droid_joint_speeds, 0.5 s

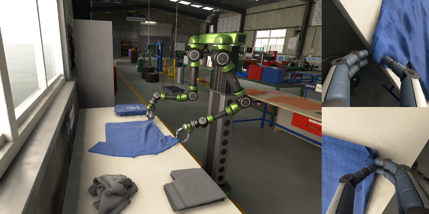R joints 21 -8 100 28 -63 132, 453 -315 34, 0 0 -100, -94 -34 0, 0, tips 0 -5 141, 12 7 144, -12 7 144. L joints -18 -40 104 135 -9 21, 333 153 12, 57 0 -82, 65 -60 46, 32, tips 0 25 146, 12 -24 147, -12 -24 147. Torso joints 718. Base. Camera 971 1612 746, -29 -91 -28, -95 30 3

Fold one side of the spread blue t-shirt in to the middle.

[0.00, 0.00, 0.00, 0.00, 0.00, 0.00, 1.00, 0.000, 0.000, 0.000, 0.000, 0.000, 0.000, 0.000, 0.000, 0.000, -0.07, 0.02, 0.01, 0.22, 0.07, -0.19, 0.89, 0.000, -0.016, 0.001, 0.000, 0.015, 0.001, 0.000, 0.015, 0.001, 0.000, 0.000, 0.000, 0.000]
